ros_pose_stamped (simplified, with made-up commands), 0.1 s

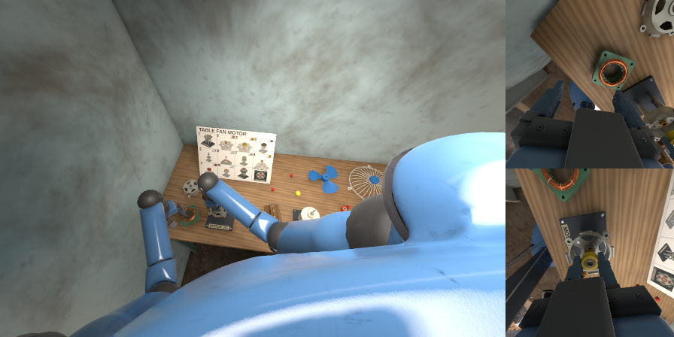R 447 18 945, 0 0 -100, 90 -44 0, 31. L 462 228 923, 0 0 -100, 24 -97 0, 94. Base. Camera 96 -23 1757, 50 -19 -84, -35 -94 0
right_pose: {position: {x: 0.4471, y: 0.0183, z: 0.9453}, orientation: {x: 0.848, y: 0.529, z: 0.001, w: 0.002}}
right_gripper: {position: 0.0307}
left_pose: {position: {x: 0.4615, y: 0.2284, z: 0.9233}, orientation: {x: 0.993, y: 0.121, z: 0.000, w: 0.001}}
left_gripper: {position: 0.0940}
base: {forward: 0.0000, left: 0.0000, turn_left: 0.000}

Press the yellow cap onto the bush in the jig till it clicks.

right_pose: {position: {x: 0.4467, y: 0.0196, z: 0.9390}, orientation: {x: 0.848, y: 0.529, z: 0.003, w: 0.000}}
right_gripper: {position: 0.0001}
left_pose: {position: {x: 0.4613, y: 0.2277, z: 0.9236}, orientation: {x: 0.993, y: 0.121, z: 0.000, w: 0.000}}
base: {forward: -0.0001, left: 0.0001, turn_left: 0.000}
